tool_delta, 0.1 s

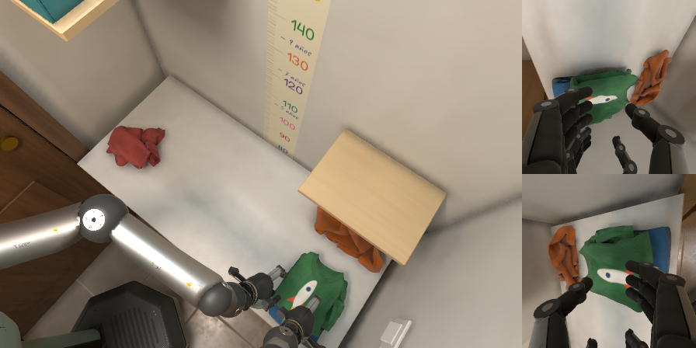R 144 1012 -28, 41 87 28, -52 47 -71, 48, tips 0 -33 145, 23 32 147, 0 33 146, -23 32 147. L 54 1010 44, 51 84 18, 50 -46 73, 48, tips 0 33 145, 23 -33 147, 0 -32 147, -23 -32 146. Base. Camera 1176, 1 94 35, 100 -1 0

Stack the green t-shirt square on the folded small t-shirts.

R498506498501500500499t500500500i500500500r500500500 L505501494500500500499t500499500i500500500m500500500r500499500 B500500500
